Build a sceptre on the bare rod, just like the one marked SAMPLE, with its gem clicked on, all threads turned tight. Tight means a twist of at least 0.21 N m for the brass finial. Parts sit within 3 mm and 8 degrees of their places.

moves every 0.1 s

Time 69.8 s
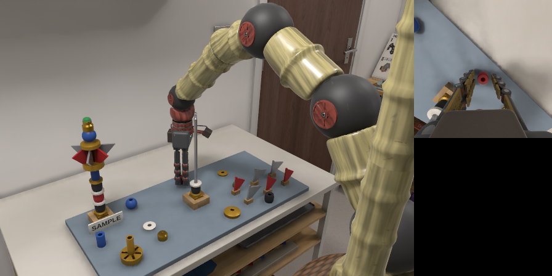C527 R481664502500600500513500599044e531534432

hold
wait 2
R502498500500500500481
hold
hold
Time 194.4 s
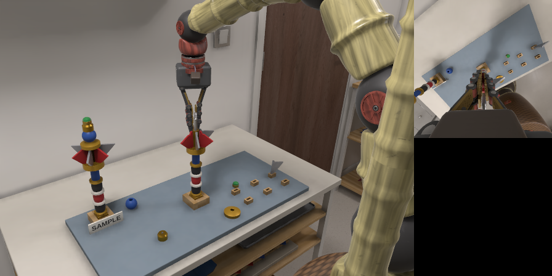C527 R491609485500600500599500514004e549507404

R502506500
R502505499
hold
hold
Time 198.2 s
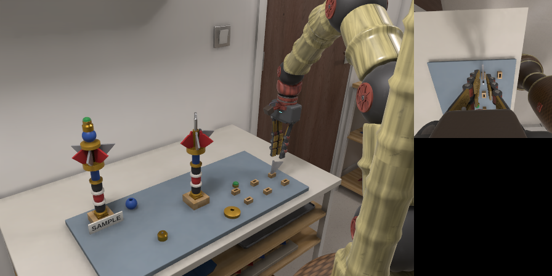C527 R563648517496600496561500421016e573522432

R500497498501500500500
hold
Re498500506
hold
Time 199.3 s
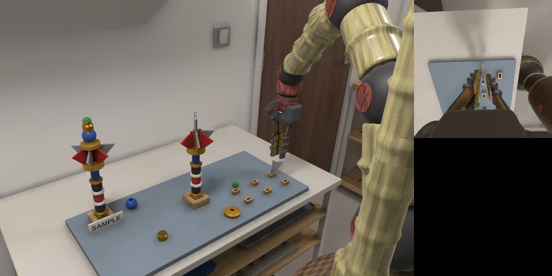C527 R563648517496600497561500420016e573521432

R500520498498501502500
R500525498498501502500
R500518499
R500509498
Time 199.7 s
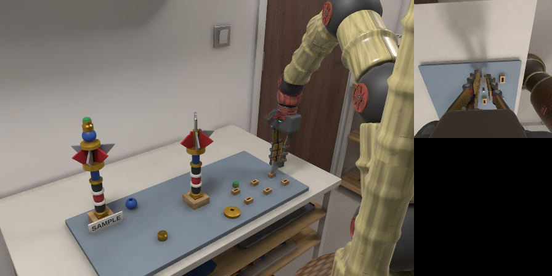C527 R563657517494600494560499420016e574526437

hold
hold
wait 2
R499499499
R499498499
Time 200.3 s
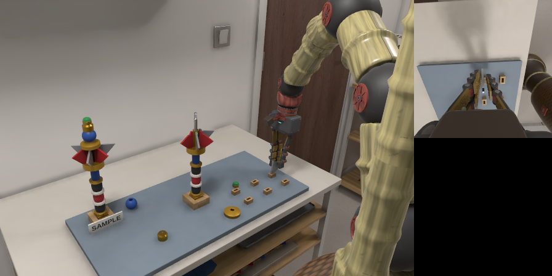C527 R563658517494600495560500420016e574526437

hold
hold
R500498498500500500484
hold
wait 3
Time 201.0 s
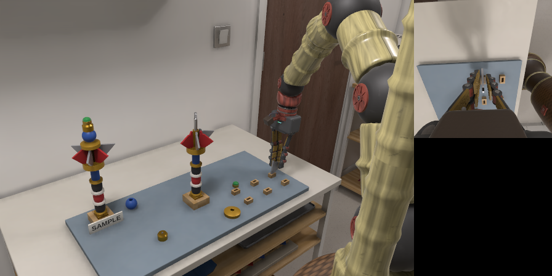C527 R563658517494600495560500420015e574526437

hold
hold
hold
R499494499
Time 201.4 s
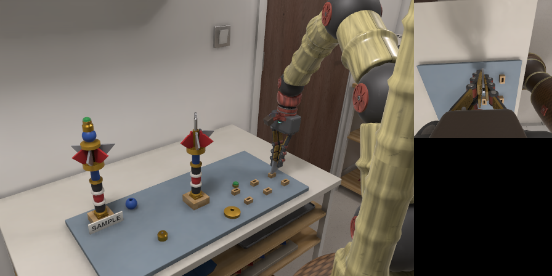C527 R563658517494600495560500420004e574526437

R499490499
R500487499
R498486498500499500500
R490482498500493500500
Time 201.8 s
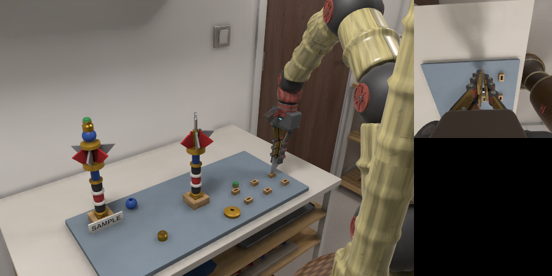C527 R563654517494600495560500420004e574524435

R478477497501486500500
R463473497501478500500
R451470495501471499500
R443470495501466499500
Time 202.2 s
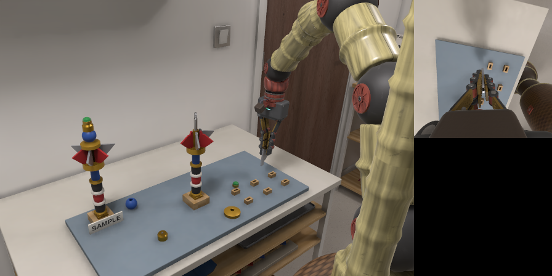C527 R549644516496600495580500440004e567521431

R440470494501463500500
R439470495501462500500
R439471494501462500500
R439472493501463500500
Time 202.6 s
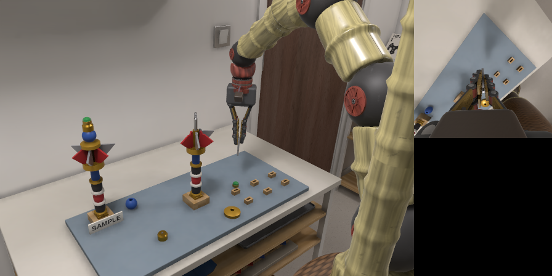C527 R524632514500600495599499490004e556519428

R440471491501462501500
R440470488501462501500
R441470484501461501500
R444471477501461502500
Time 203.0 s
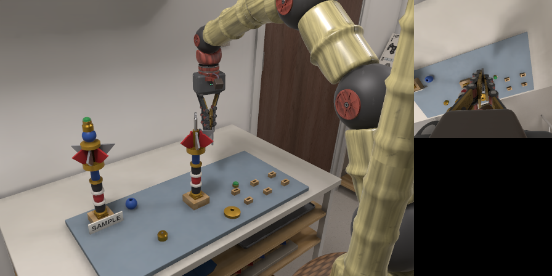C527 R499621510502600497590499543004e546518424

R448471470501462502500
R458473461501465502500
R467476455501469501500
R477480457500475502500
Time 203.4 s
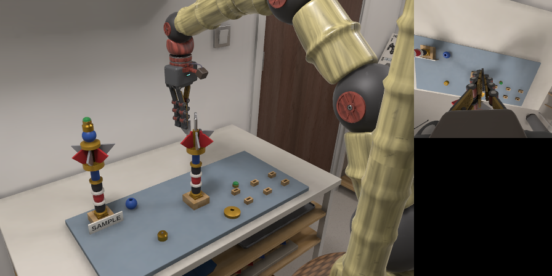C527 R481611495501600500558499581004e541513413

R485484462499480501500
R492490472499486501500
R496494481499491500500
R500497490499495500500
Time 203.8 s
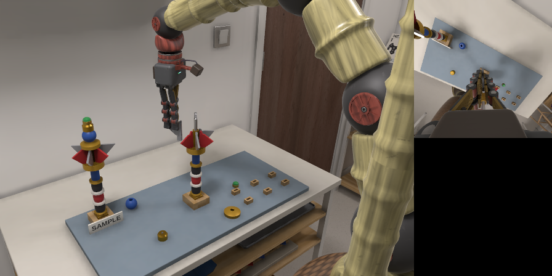C527 R476606482500600501539499592004e542509406

hold
hold
hold
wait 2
R502498500
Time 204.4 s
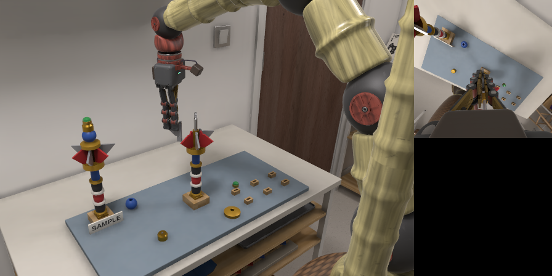C527 R476606481500600500537500593004e542509405

R503498500
hold
hold
hold
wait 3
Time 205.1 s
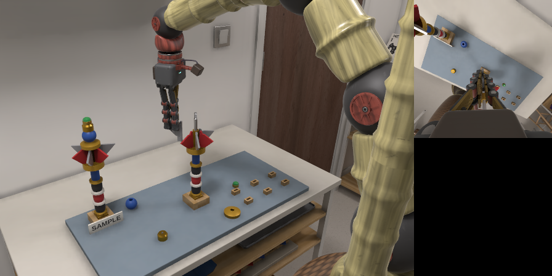C527 R476606482500600500537500593004e542509405

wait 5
R508498497
R515499495
R519499493
R518499493
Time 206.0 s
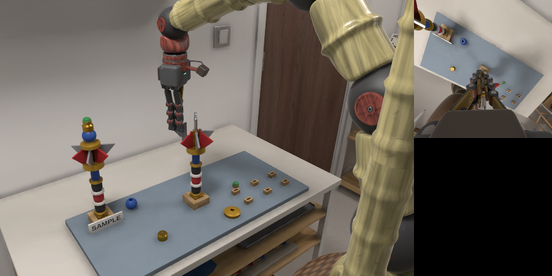C527 R480606480500600500537500593004e545507403

R513500496
R507501498
R503501499
R502501499
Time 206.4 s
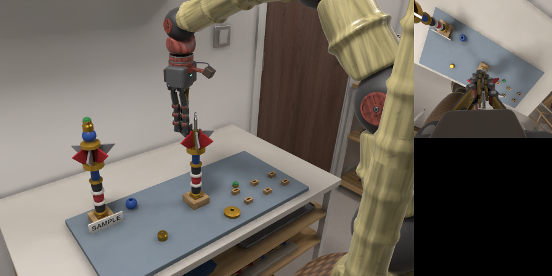C527 R483607479500600500537500593004e547506402

R502502499
R502502499
hold
R501499500
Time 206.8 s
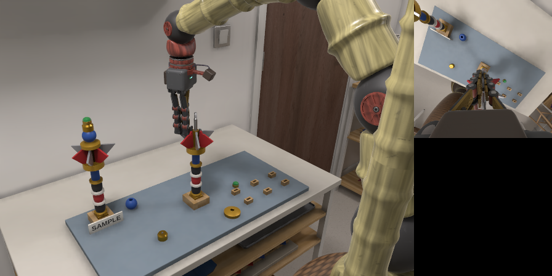C527 R484608479500600500537500593004e547507402

hold
hold
hold
R502502500
R502505499
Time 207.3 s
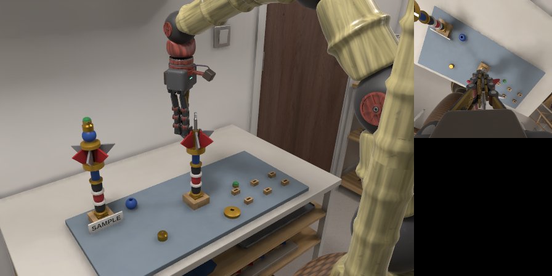C527 R484609479500600500537500593004e547507402

R502506499
R501504500
R501502500
hold
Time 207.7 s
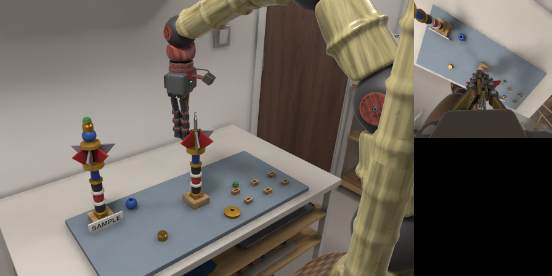C527 R483611479500600500537500593004e546507403

hold
R502499499500501500510
R502499499500501500506
R502499499500500500500
hold
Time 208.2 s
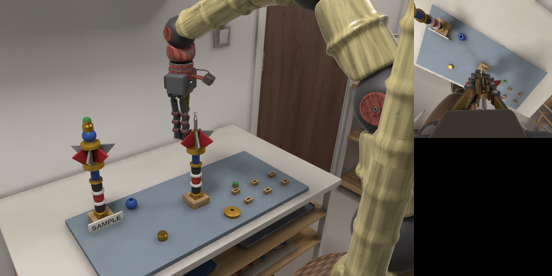C527 R484612479501600500537500593014e546507403

R501498500
hold
hold
hold
R502490500
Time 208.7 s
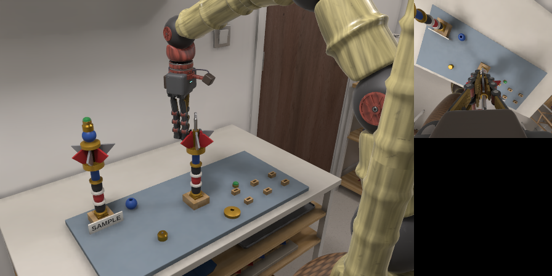C527 R483611479501600500537500593012e546507403

R502481500
R501476500
R501479499
R501487500
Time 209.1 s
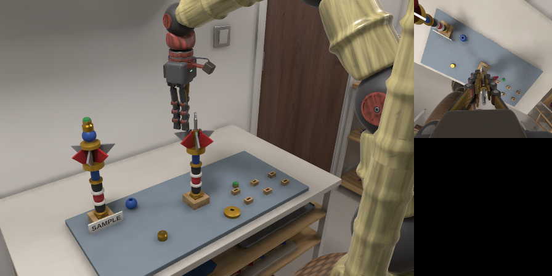C527 R484603479501600500537500593012e548506401

hold
hold
hold
R511494495500498500540
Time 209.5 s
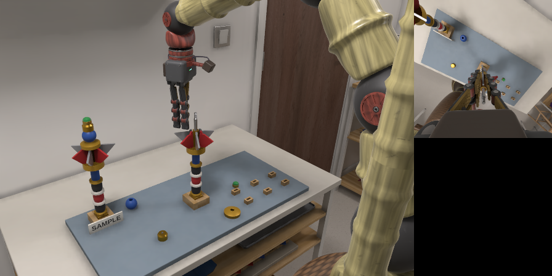C527 R484603479501600500537500593012e548506401

R521490489500496500540
R536488483500494501540
R547493478500492501540
R553507476500490500540
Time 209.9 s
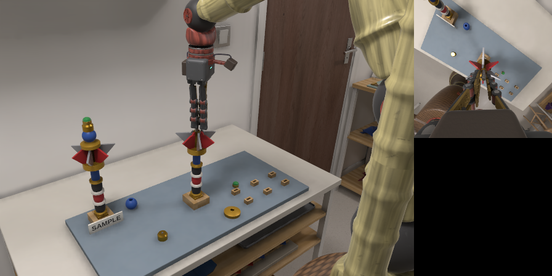C527 R499600471499600500528500596017e557501392

R551523476500490500540
R543539479499491500540
R535549484500493499534
R526556488500495499500
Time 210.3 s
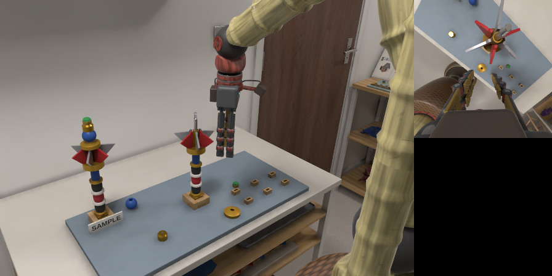C527 R515618464500600500516500599051e565499385

R518560491500497499500
R512560493500498500500e486511524
R509559495e484513528
R506552497e484515527
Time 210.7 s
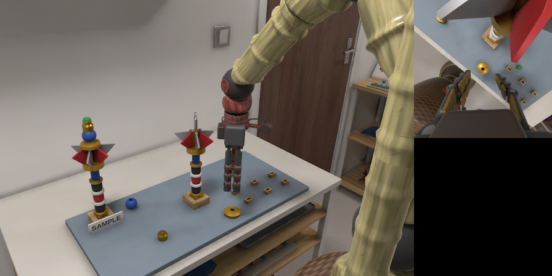C527 R519643462500600499514501599063e561503394

R504544498e485516524
R502531499e488513519
R501520499e491510514
R501509499e494506508
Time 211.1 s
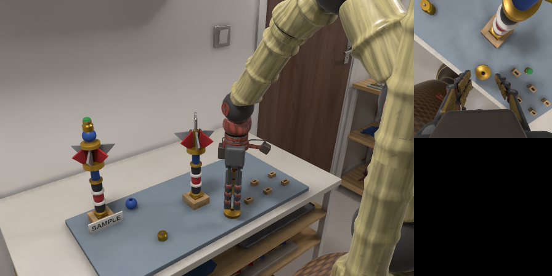C527 R520655461500600500514500599063e556508401

R501503499e496503504
Re498502503
hold
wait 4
R500498500
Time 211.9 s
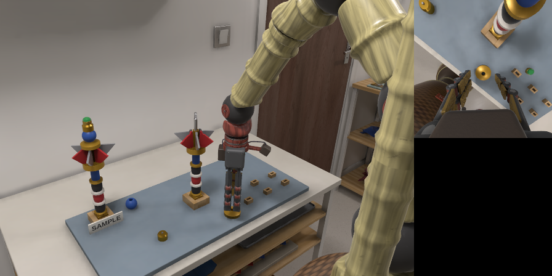C527 R520656461500600500514500599063e556509402

hold
hold
hold
R501510500500499500500
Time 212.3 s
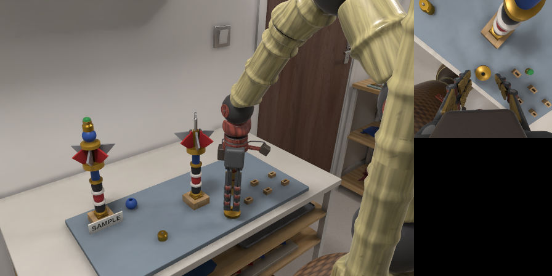C527 R519656462500600500514500599063e556509402

R501521500
R501525500
R501518501
R502509499
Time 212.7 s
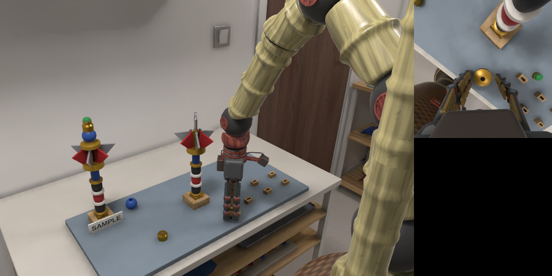C527 R519665462500600500513500599063e553513407

hold
R501498499
hold
R500499500500500500479
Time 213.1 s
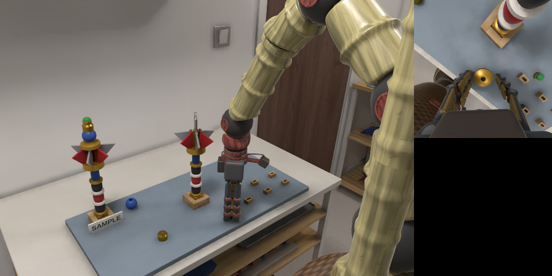C527 R519665462500600500513500599063e552513407

hold
hold
R501498500
hold
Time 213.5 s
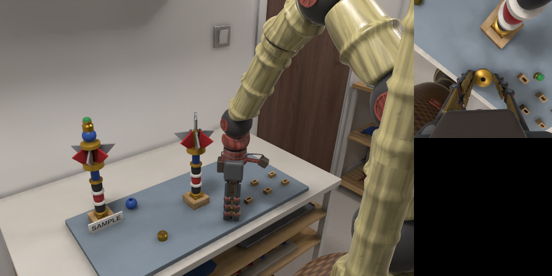C527 R519666462500600500513500599049e552513407

hold
hold
hold
hold
R501487500
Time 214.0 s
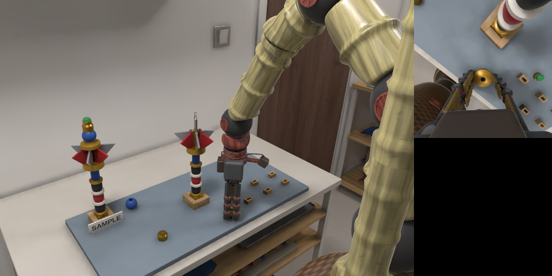C527 R519665462500600500513500599048e552513407

R501473500
R500455501
R500444500
R498436502
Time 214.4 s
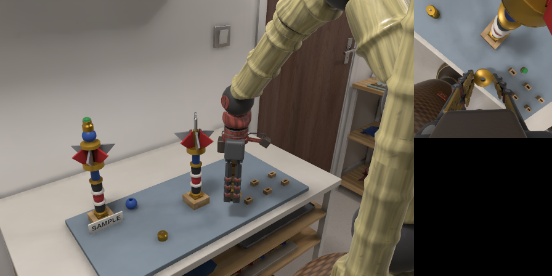C527 R519647462499600501513499599048e558507398

R496434502
R494432504
R492432505
R489432506
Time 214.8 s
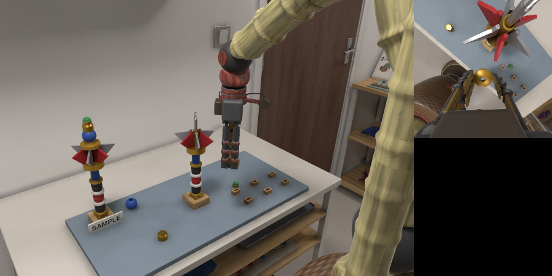C527 R516620463500600501513500599048e564500387

R486434508
R480436511
R474440514
R468448517
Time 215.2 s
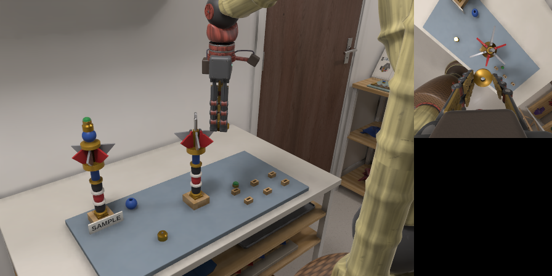C527 R507594468500600500513500599048e565497384

R465458518
R466472517
R472484514
R482499509
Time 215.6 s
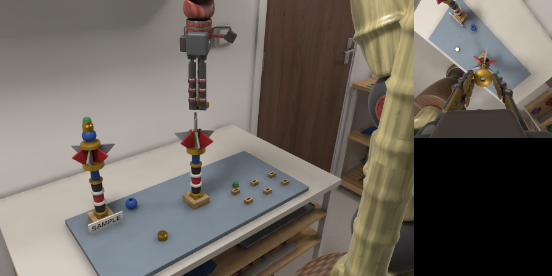C527 R494584474500600500513500599048e558499391

R491508505
R498509501
hold
hold
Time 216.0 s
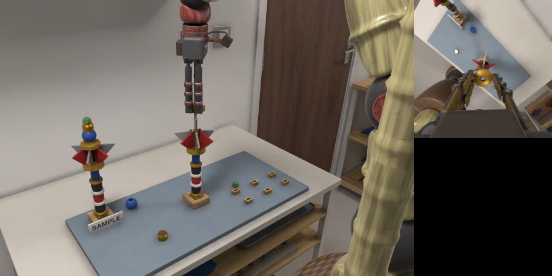C527 R493587475500600500513500599048e556500393

hold
hold
R500503501
R500508501500500501500
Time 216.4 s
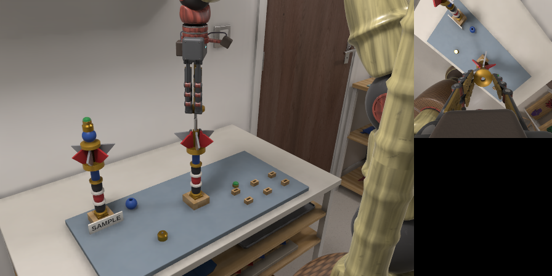C527 R492589475500600500513500599048e556500393

R500512500
R501512499
R502512499500500501500
R502514499
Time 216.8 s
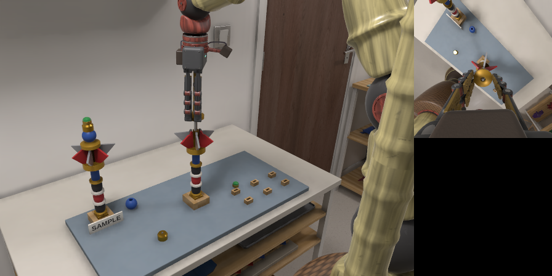C527 R492594475498600500513500599048e555501394

R501517500
R501521500
R501521500
R501517499
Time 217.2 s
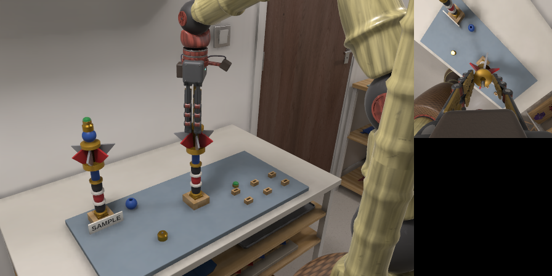C527 R492603476499600500513501599048e554502396

R501507499
R502501499
hold
hold
hold
